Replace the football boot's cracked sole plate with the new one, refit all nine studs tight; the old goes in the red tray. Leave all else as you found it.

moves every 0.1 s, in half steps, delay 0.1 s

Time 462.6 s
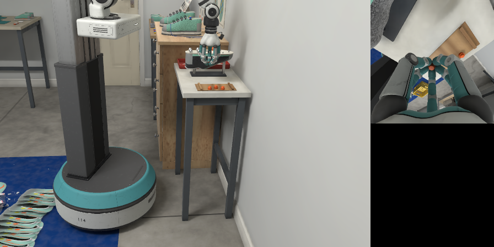C525 R534603665501600500493500400014t500484645i514495646m508511645r491512645l485495645e464466663

R522430580502478500500
R526450590500478502500
R527474596500478502500
R526496588502482500500
R519512568502488498500
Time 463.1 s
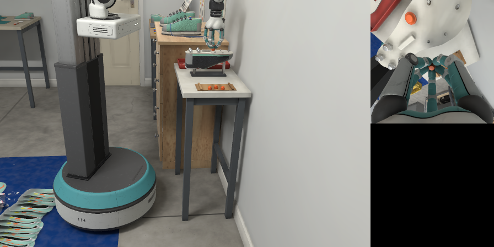C525 R542589689500600500514500401014t500484645i514495646m508511645r491512645l485495645e460462673

R509522541502492500500
R503528516
R500524502
R498512498500500498500t500508496i487506492m493491494
hold
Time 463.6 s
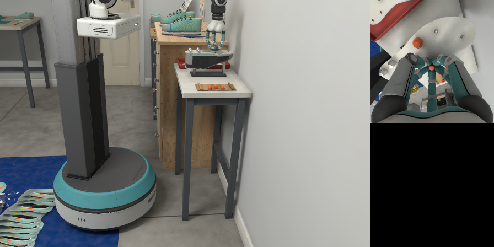C525 R544595697500600500518500402014t500484645i514495646m508511645r491512645l485495645e464467678

hold
R496502498
R498504498
R498506498
R496506498
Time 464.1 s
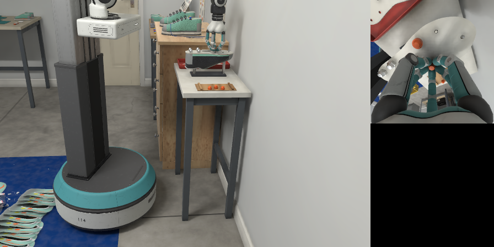C525 R544595697500600500518500402014t500485645i515495646m508511645r491512645l485495645e464467678

R496506498
hold
R498504498
hold
hold
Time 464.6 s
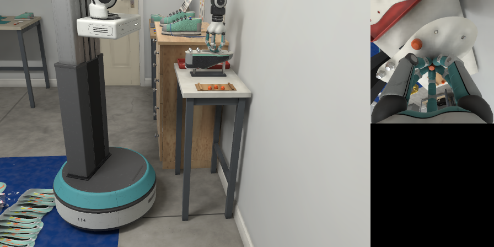C525 R544596697500600500518500402014t500485645i515495646m508511645r491512645l485495645e465468678

hold
R496502498t500515491i477508484m486483486r515483486l522508485
R496506498r514483486
Rt500505497i492503496m495494496r505494496l508502496
Rt500499500i501500500m501501500r499500500l499499500
Rt500498500r499501500
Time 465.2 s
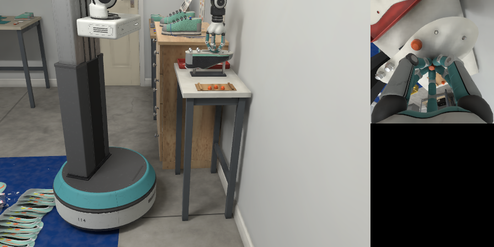C525 R544597698500600500518500402013t500485644i514495646m508511645r491512645l485496645e465468679

Ri501500500m501501500l499499500
Rt500499500i501500500r500501500
Rt500497501i502499500m501502500r499502500l498499500
Rt500497500i503499499
Ri502499500
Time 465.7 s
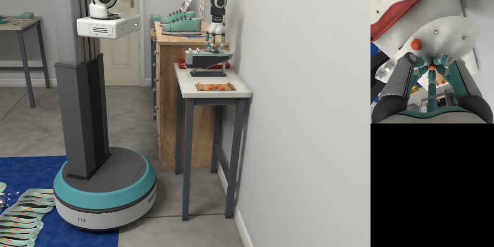C525 R544597697500600500518500402019t500482645i517495646m510514645r489514645l483494646e465468679

Rt500499500i503499500m502503500r499502500l497499500
Rt500498502m502503501r498502501
R498498498i502499501m502503501r498502501l498499501
Rt500498501r499502501l498499501
R496494498m501501501
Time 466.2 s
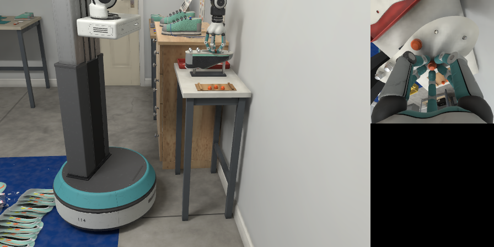C525 R544597697500600500518500402026t500479646i520493646m512517646r487517646l480493646e465468679

R496492498t500502500i499500500m500499500r501500500l501501500
R496490498t500506500i495502500m498496500r503496500l505502500
R496492500t500505500r504493500l508503500
R496494500t500505500i495502500m497497500r502496500l505501500
R496496498t500505500i495502500m497496500r503496500l505502500
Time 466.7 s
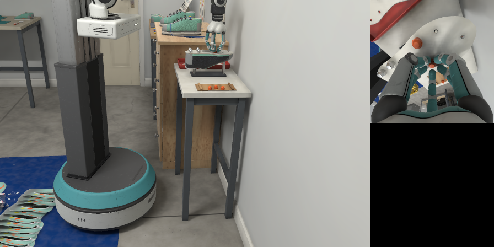C525 R544595697501600500518500402021t500482646i518494647m511515646r489515647l482494647e464467678

Ri495501500r503497500l504501500
Rt500501500i498500500m500499500r501500500l501501500
R498504498t500505497i492502495m496494496r504494496l508503495
R498508498t500501500i499501500m498498500r501499500l501500500
R496512498t500502499i497501498m498498499r502497499l504501498
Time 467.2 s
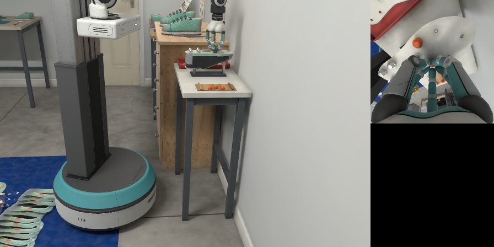C525 R544595697500600500518500402010t500487646i512496646m508511646r493511646l488496646e464467678

R496516498t500505497i491503495m495494496r505493495l509503495
R496520498t500510494i485505491m492489491r508488491l515505491
R496522498t500509495i486504492m493490492r508489492l514504492
R496522498t500509495i485505491m492490492r509488491l515505491
Rt500510494i484505490m492489491l516505490
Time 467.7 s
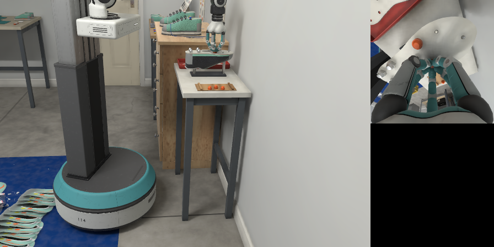C525 R544596698501600500518500402007t500489645i511496646m507509645r493510645l489497646e465468678

Rr509487490
hold
R496520498t500508496i488504493m493491494r507490493l513504493
R496516498t500503499i496501498m498497498r503496498l504501498
R496510498t500499500i501500500m501500500r500501500l499500500
R496496496m501501500
R497482492t500499500r499501500
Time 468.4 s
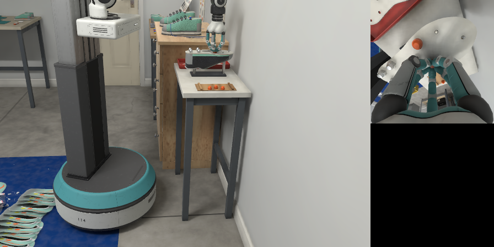C525 R544595697500600500518500402010t500487646i512496646m508510645r493511646l488496646e465468678

R496470474t500499500i501500500m500501500r499501500l499500500
R493468451500502500500t500497500i504499500m502503500r498503500l496499500
R492484419500504500500t500495501i505498501m503504501r497504501l495498501
R493502393500506500500t500495501i505498501m503504501r497504501l495498501
R496524383500506500500
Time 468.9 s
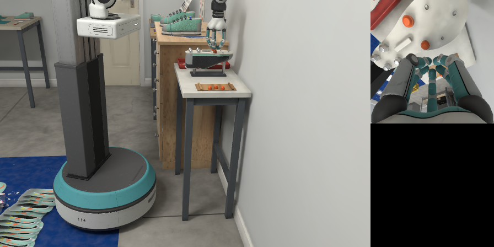C525 R544590684500600500516500401018t500483646i516495646m510513645r490514646l484495646e462464673

R496544385500506500500t500498500m501502501
R494560391500506500500i501500500
R493568395500506500500t500499500
R495566403498504500500
R496558416498504498500
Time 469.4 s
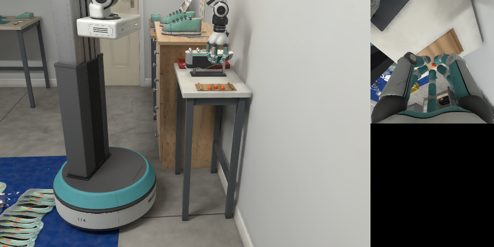C525 R543604654500600501511501401023t500480646i519494647m511516646r489516646l482494647e467469660

R496542438498504498500
R495526462
R497512482
R496504494500500500500
hold
